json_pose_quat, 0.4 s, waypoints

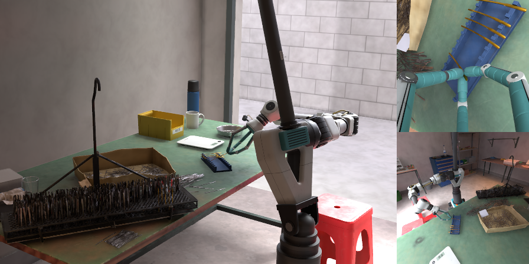R 645 -278 73, 33 67 -67, -30 -60 -74, 2, tips 0 -6 199, 8 4 199, -7 3 199. Base. Camera -1056 1460 843, 71 -65 -27, -67 -74 1
{"arm": {"position": [0.645, -0.278, 0.073], "rotation": [0.396, -0.890, 0.208, -0.091], "gripper": 0.002, "thumb": [0.000, -0.006, 0.199], "index": [0.008, 0.004, 0.199], "middle": [-0.007, 0.003, 0.199]}, "base": [0.000, 0.000, 0.000]}

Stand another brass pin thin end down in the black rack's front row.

{"arm": {"position": [0.645, -0.278, 0.077], "rotation": [0.397, -0.890, 0.207, -0.091], "gripper": 0.000, "thumb": [0.000, -0.005, 0.199], "index": [0.005, 0.004, 0.199], "middle": [-0.003, 0.003, 0.198]}}
